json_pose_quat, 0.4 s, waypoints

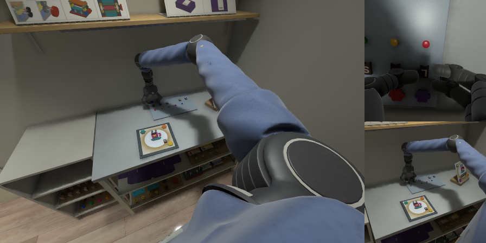R 953 -475 829, -1 0 -100, 34 94 0, 21, tips 0 -23 159, 15 21 160, -15 21 160. Camera 120 -61 1493, 54 -48 -69, -66 -75 0
{"arm": {"position": [0.953, -0.475, 0.829], "rotation": [0.006, -0.172, -0.985, -0.001], "gripper": 0.021, "thumb": [0.000, -0.023, 0.159], "index": [0.015, 0.021, 0.160], "middle": [-0.015, 0.021, 0.160]}}

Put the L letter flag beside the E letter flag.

{"arm": {"position": [0.954, -0.474, 0.813], "rotation": [0.005, -0.168, -0.986, 0.003], "middle": [-0.015, 0.022, 0.160]}}
